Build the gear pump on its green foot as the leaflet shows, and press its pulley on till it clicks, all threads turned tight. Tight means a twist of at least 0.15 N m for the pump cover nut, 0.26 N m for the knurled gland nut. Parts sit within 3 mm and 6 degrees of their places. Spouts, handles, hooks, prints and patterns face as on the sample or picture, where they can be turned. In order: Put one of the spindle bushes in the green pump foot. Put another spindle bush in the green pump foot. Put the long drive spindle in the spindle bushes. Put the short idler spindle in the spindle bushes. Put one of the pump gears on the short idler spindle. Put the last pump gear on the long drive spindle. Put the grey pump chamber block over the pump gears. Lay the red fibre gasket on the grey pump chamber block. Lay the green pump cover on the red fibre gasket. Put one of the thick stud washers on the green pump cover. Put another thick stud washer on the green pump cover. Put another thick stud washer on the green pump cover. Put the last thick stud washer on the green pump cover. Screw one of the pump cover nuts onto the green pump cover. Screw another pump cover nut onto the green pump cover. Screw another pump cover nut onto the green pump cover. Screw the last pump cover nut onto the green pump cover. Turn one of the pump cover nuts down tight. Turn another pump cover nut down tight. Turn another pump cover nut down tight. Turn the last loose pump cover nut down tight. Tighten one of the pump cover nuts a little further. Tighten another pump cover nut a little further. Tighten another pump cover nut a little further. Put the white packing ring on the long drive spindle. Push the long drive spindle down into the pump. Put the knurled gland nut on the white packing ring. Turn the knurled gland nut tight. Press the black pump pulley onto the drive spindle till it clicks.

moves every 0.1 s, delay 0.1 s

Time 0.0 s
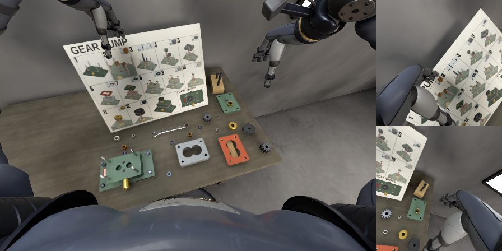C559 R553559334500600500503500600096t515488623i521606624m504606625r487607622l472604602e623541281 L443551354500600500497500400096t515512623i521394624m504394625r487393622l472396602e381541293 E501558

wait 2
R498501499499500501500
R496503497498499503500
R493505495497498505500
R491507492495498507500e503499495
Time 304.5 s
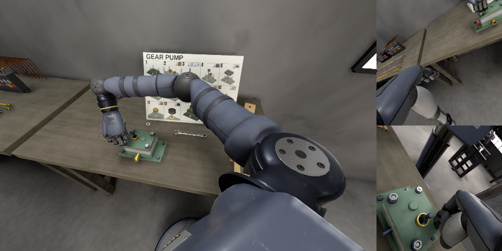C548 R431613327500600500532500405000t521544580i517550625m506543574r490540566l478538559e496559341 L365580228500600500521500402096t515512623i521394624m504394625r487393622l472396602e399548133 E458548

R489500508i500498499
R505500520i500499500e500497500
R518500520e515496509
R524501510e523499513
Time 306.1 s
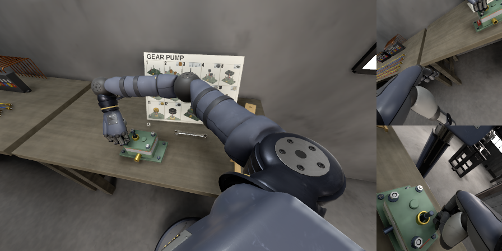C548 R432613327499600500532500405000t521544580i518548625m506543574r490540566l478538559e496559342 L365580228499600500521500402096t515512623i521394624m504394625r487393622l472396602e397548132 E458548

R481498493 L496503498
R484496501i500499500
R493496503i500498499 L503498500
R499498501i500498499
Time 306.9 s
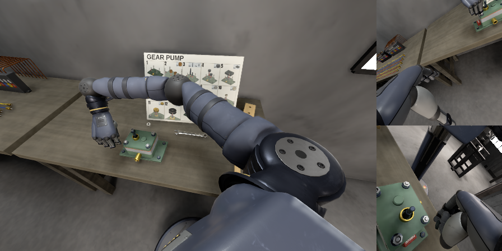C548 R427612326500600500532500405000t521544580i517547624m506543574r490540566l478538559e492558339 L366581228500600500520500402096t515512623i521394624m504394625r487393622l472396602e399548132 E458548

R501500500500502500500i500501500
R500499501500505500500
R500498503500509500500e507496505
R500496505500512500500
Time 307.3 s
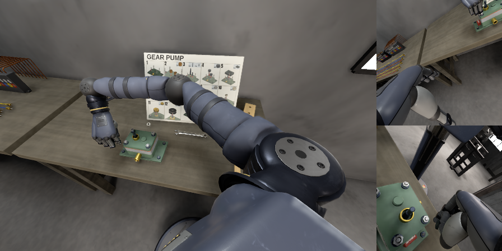C548 R427611327500600500525500403000t521544580i518546624m506543574r490540566l478538559e494558340 L365581228500600500520500402096t515512623i521394624m504394625r487393622l472396602e399548132 E458548

R500494508500514500500i500502501
R500493511500516500500
R501493512500516500500
R502495512500516501500
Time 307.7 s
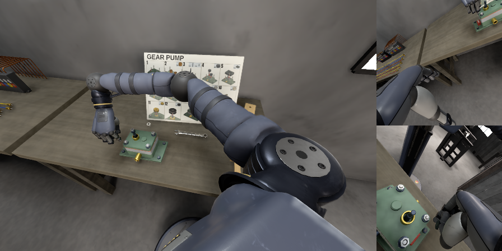C548 R427609331501600500503500400000t521544580i518547624m506543574r490540566l478538559e499557343 L365581228500600500520500402096t515512623i521394624m504394625r487393622l472396602e399548132 E458548

R503496514500516501500
R504497517500517500500
R504497521500517500500e516497507
R503497524500516500500e512494506
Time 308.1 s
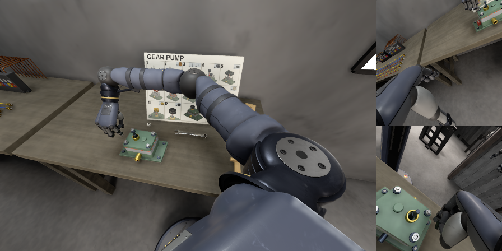C548 R428607337500600500481500402000t521544580i518548625m506543574r490540566l478538559e506556346 L365581228500600500520500402096t515512623i521394624m504394625r487393622l472396602e399548132 E458548

R502500522500515500500
R501506517500514500500
R500511511500511500500
R500514504500507500500
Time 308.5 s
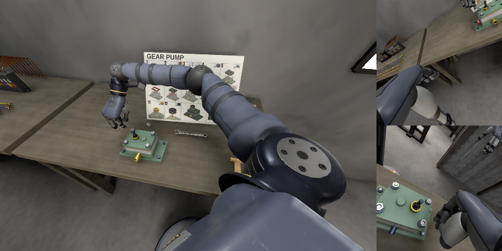C548 R429609346500600500459500409000t521544580i518548625m506543574r490540566l478538559e510556348 L365580228500600500520500402096t515512623i521394624m504394625r487393622l472396602e399548132 E458548

R501512501
hold
hold
hold
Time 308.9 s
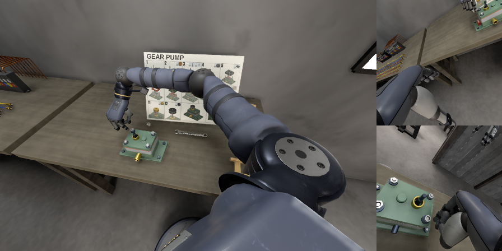C548 R429612346500600500456500410000t521544580i518548625m506543574r490540566l478538559e511558348 L365580228500600500520500402096t515512623i521394624m504394625r487393622l472396602e399548132 E458548

R500502494
R501504491
R507503502
R514501516
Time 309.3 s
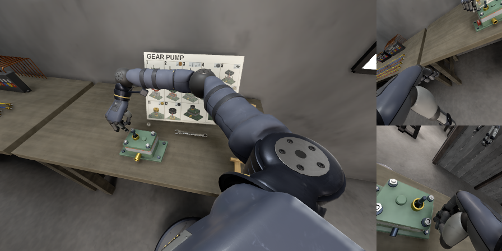C548 R430613345500600500457500410000t521544580i518548625m506543574r490540566l478538559e513558348 L365580228500600500520500402096t515512623i521394624m504394625r487393622l472396602e399548132 E458548

R522500515
R525500504e527497506
R516501489
R505502476 L505497499
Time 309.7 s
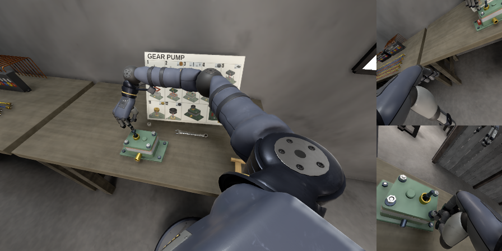C548 R437613349498600501455500411000t521544580i517550625m506543574r490540566l478538559e521558349 L366581227501600500520500402096t515512623i521394624m504394625r487393622l472396602e401548131 E458548

R489499481i499502501
R476498494 L501499498
R481498506i498509504 L494503499
R498500509 L493504498
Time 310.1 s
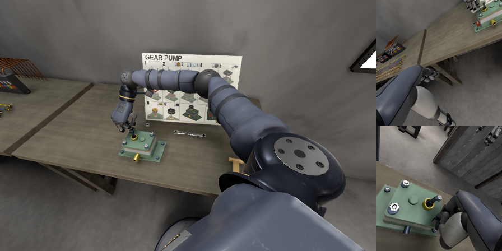C548 R431613346500600500456500410000t521543581i520535619m506543574r490540566l478538559e512559348 L365580228499600500521500402096t515512623i521394624m504394625r487393622l472396602e397548132 E458548

R516500501i498512505e519498505
R525499494i498510503e526496506
R512499486
R491500483i498509503 L502499500
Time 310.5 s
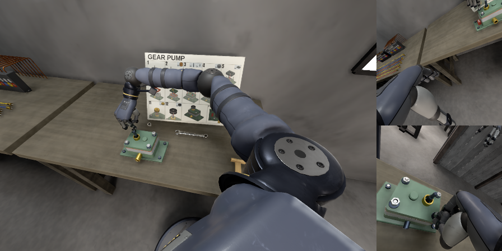C548 R438614347500600500456500410000t521544580i517547624m506543574r490540566l478538559e520559350 L365581227500600500520500402096t515512623i521394624m504394625r487393622l472396602e399548132 E458548

R475500488 L497502500
R473500498
R490500511i500499500
R510500519i501496499
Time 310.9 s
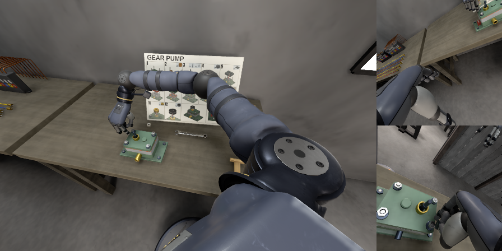C548 R431614344500600500457500410000t521544580i516553626m506543574r490540566l478538559e514560348 L366582228500600500521500402096t515512623i521394624m504394625r487393622l472396602e400548132 E458548

R524499516i501495499
R526499504e526497507
R515502488i501496499e518497504
R504502475e503500500 L503498499
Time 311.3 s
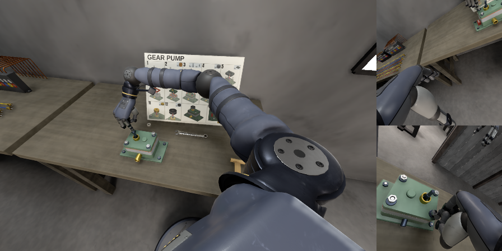C548 R436613349498600501455500411000t521544580i516553626m506543574r490540566l478538559e521558349 L366581227501600500520500402096t515512623i521394624m504394625r487393622l472396602e401548131 E458548

R493501479i501497499e484501496
R484498489i500502501
R489498502i499507504
R501499507i498510505 L494503498
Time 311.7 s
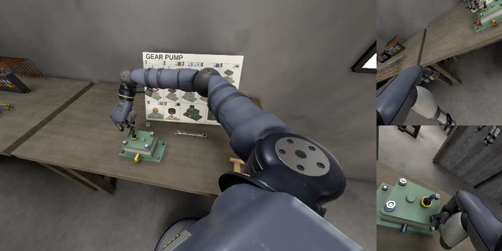C548 R431612347500600500456500410000t521543581i519537620m506543574r490540566l478538559e512558349 L365580228500600500521500402096t515512623i521394624m504394625r487393622l472396602e398548133 E458548

R516503503i498511505 L496502498
R524503495i498511504
R513502485i498511503
R492500483
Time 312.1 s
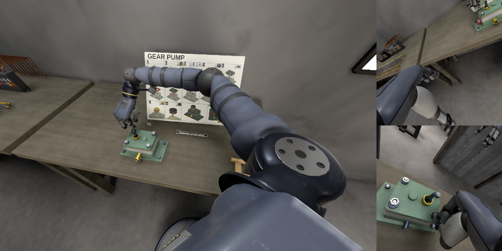C548 R438613346500600500456500410000t521544580i517548625m506543574r490540566l478538559e520558350 L365580227500600500520500402096t515512623i521394624m504394625r487393622l472396602e398548132 E458548

R476500488i499505501 L498501499
R473500498e478497493
R488500512i499505502
R509500520i500502501
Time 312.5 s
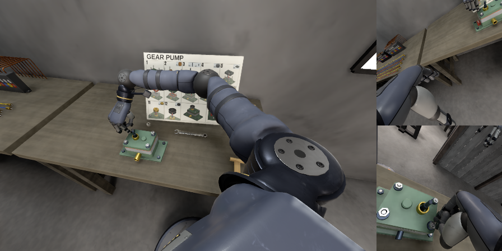C548 R431614345500600500457500410000t521544580i517550625m506543574r490540566l478538559e514559348 L366582228500600500520500402096t515512623i521394624m504394625r487393622l472396602e400548132 E458548

R524500515i500498499
R526499504i500499500
R515502488
R505502476i502491498 L503498499
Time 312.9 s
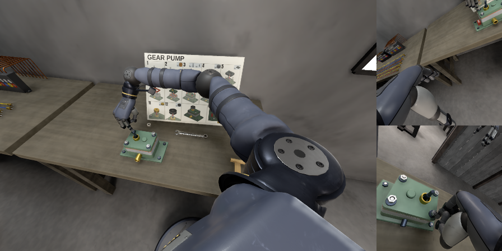C548 R436613348498600501455500411000t521544580i516556627m506543574r490540566l478538559e521559349 L366582227501600500520500402096t515512623i521394624m504394625r487393622l472396602e401548131 E458548

R494501480i501492498
R486500496i501492498e476498494 L506497499
R492500511500500500500i501492497
R507502516i501493498 L496502502
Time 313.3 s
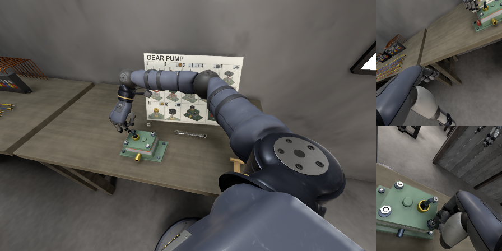C548 R430613346500600500456500410000t521544580i517549625m506543574r490540566l478538559e512558349 L365580228500600500521500402096t515512623i521394624m504394625r487393622l472396602e397548133 E458548

R521501508i501497499 L498500500
R526500495 L503498498
R510499484 L504497497
R488499483i499501500
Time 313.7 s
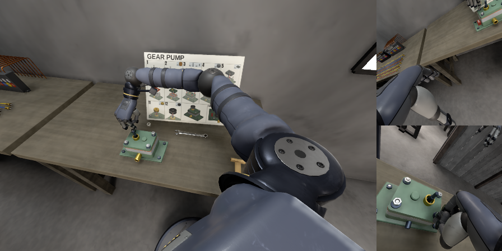C548 R437613346500600500456500410000t521544580i518544623m506543574r490540566l478538559e520559350 L365580228500600500520500402096t515512623i521394624m504394625r487393622l472396602e398548132 E458548

R475500489i499502501
R474500499i499505502
R488500513i500502501e487497496
R508501520i500502501e501496501
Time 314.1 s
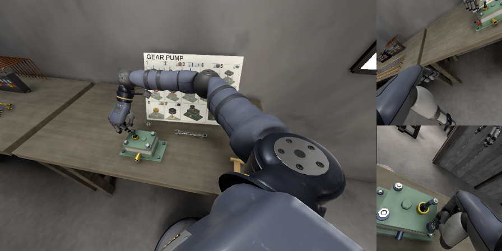C548 R430613344500600500456500410000t521544580i517547624m506543574r490540566l478538559e513559348 L366581228500600500521500402096t515512623i521394624m504394625r487393622l472396602e400548132 E458548

R524499516 L503499501
R527499504
R515500487
R499499477
